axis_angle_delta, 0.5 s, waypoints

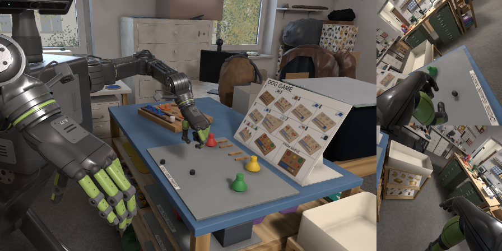R 376 -317 258, 0 0 -100, 100 0 0, 96, tips 15 -12 123, 21 106 124, 4 106 125, -13 107 122, -28 104 102. L 395 257 96, -1 0 -100, -84 54 1, 15, tips 17 -26 107, 17 -68 108, 7 -43 74, -10 -40 66, -21 -39 60. Base. Camera 594 -638 526, -22 91 -36, 97 25 4

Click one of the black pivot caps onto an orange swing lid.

right position: 0.0 0.0 0.0
left position: 0.8 -2.5 -5.7; rotation: -0.05 -0.06 -1.00 3.7; gripper: 1.5; thumb: 0.1 0.0 0.0; index: 0.0 0.0 0.0; ring: -0.1 0.0 0.0; little: 0.0 0.0 0.0
base: 0.0 0.0 0.0
